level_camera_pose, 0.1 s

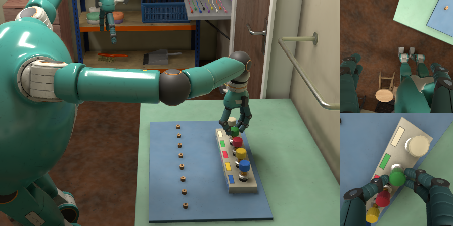R 208 784 1299, 0 100 0, 82 0 57, 28, tips 0 -22 145, 12 23 146, -12 22 147. L -224 567 1618, 0 100 0, 33 0 -94, 126, tips 0 75 145, 12 -74 147, -12 -74 147. Base. Camera 880, 0 49 87, 100 0 0
R552696575500600500582500557028t500500500i500500500m500500500 L444642655500600500533500406126t500500500i500500500m500500500 B500500500

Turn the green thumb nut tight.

R552696575500600500595500532025t500499500i500496500m500501500
